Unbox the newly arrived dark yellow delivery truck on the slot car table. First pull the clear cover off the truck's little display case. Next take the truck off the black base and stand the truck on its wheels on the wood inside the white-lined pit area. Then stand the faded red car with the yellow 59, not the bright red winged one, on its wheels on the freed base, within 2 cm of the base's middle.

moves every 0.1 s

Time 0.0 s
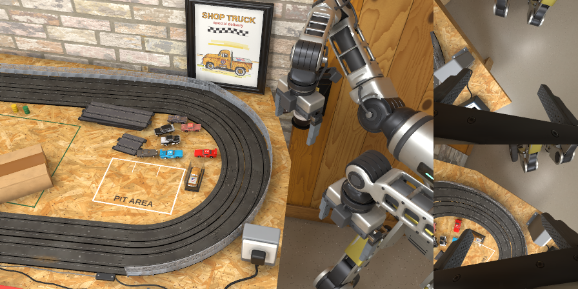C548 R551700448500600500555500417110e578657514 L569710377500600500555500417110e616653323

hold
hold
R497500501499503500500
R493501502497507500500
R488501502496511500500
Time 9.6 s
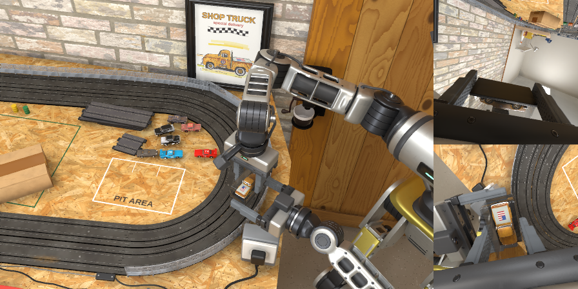C548 R521709412500600500420500560043e536677478 L518715413420500560440500420089e611733330

R500491500e502490499
R501490500e502490498
R501485500e503487498
R500480500e504483496
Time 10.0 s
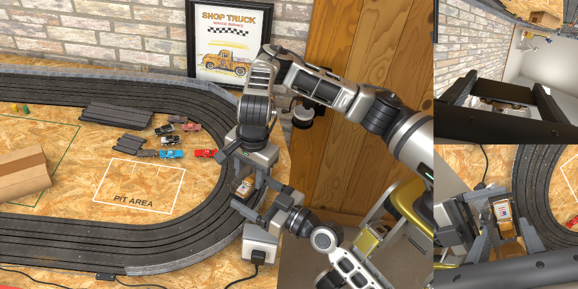C548 R521704412500600500420500560043e537673478 L518715413420500560440500420089e611733330

R500481500e504484496
R500487500e503489498
R500494500e502494499
hold
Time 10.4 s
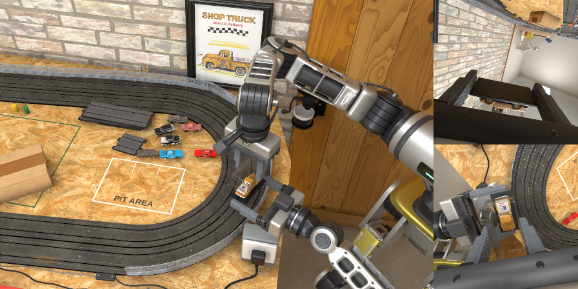C548 R521698412500600500420500560043e539668477 L518715413420500560440500420089e611733330

hold
hold
R494500504e502497502
R487500508e504494505
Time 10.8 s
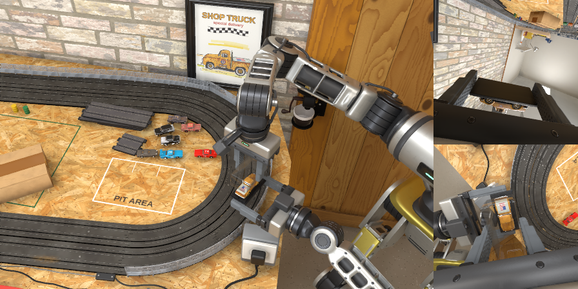C548 R520698412500600500420500560043e539667478 L518715413420500560440500420089e611733330

R476500515500501500500
R466501522500503501500
R458506526500503500500
R455511527501504500500
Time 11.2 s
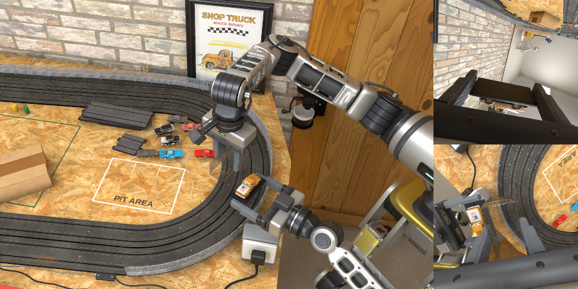C548 R506699421500600499422501562043e539668480 L518715413420500560440500420089e611733330

R456519526501504501500
R459527524500504501500
R463535521500505501500
R468542516500505501500
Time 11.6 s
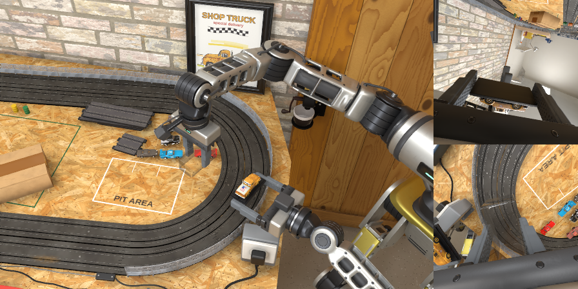C548 R489710431501600500426501567043e538674481 L518715413420500560440500420089e611733330

R472546512500504501500
R476549511500504500500e495514496
R477550510500504500500e495515494
R478549509500504501500e494520493
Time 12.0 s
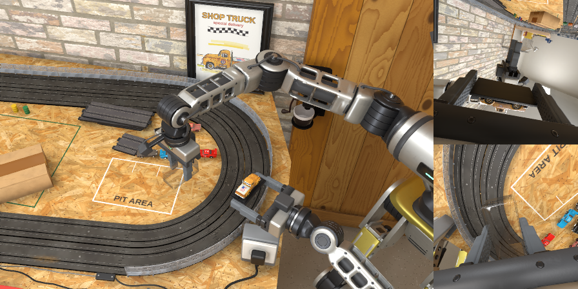C548 R478731436501600500430501572043e536680479 L518715413420500560440500420089e611733330

R478550509500503501500
R478550509500503501500
R481551507500503501500
R485551505
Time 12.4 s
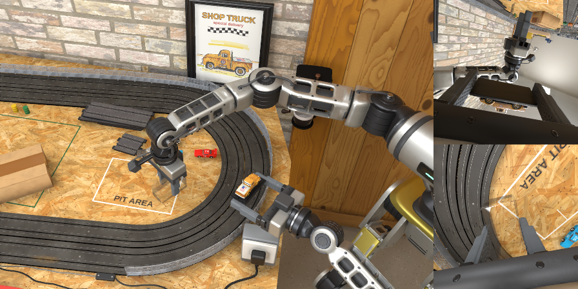C548 R469753440500600500434500575043e533690473 L518715413420500560440500420089e611733330

R490546503500501500500
R495538502
R499526500
R500514500
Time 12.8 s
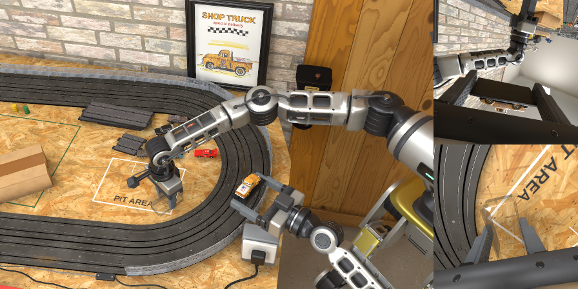C548 R466769442500600500435500576043e531699467 L518715413420500560440500420089e611733330

R500506499
R500502499500500500517
hold
hold
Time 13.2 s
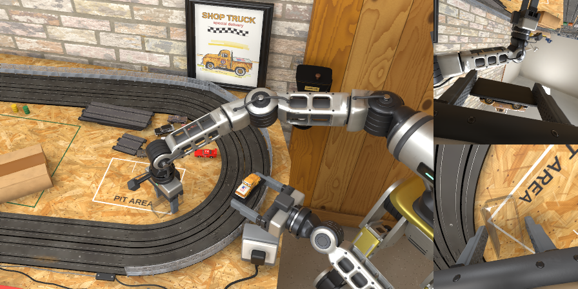C548 R466771441500600500435500576060e531699466 L518715413420500560440500420089e611733330

hold
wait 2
R500493500
R500484500
R500471500
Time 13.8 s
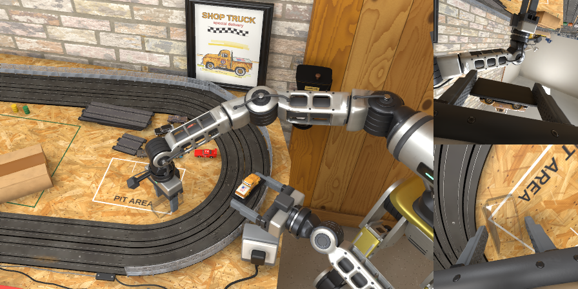C548 R466768441500600500435500576060e531698467 L518715413420500560440500420089e611733330

R502459499
R509451497500499500500
R515448494500497500500
R520449492500495500500
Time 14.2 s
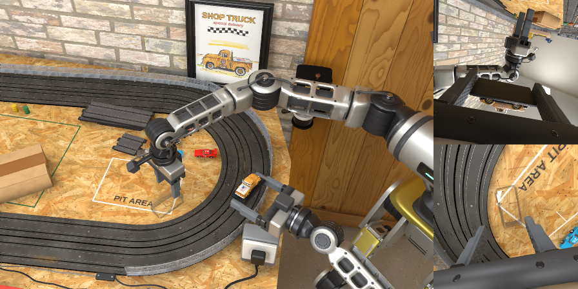C548 R469748440500600500433500574060e533689474 L518715413420500560440500420089e611733330

R523450490500494500500e507477516
R524450490500494499500e507479512
R525450489500494499500e506480508
R525451489500493499500
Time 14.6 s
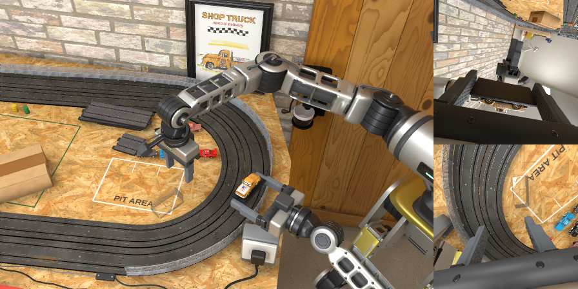C548 R479726435499600500427500568060e536680480 L518715413420500560440500420089e611733330

R526453488500493499500
R530456485500494499500
R534461482500495500500
R539469478500496500500
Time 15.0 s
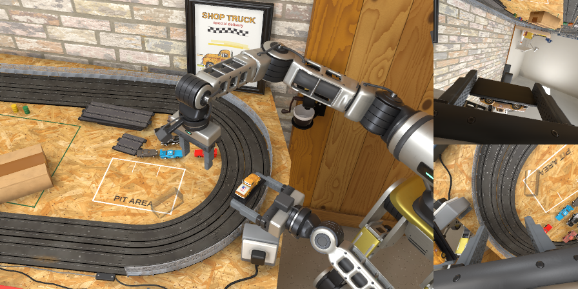C548 R492707429499600500421499561060e538673481 L518715413420500560440500420089e611733330

R543477475
R546487472
R547496471e501491494
R542505473
